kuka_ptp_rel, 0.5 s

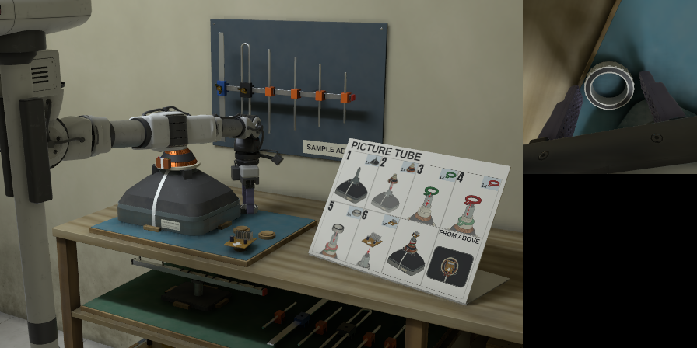R joints 6 85 -100 20 97 -82 57, 954 40 34, 0 -1 -100, -69 -73 1, 66. Torso joints 586. Camera -603 -1188 632, 77 59 -25, 60 -80 0

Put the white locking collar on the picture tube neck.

PTP_REL {A1 -0.17, A2 -0.12, A3 0.03, A4 -0.41, A5 -0.02, A6 0.02, A7 -0.22}
GRIP(38.0)
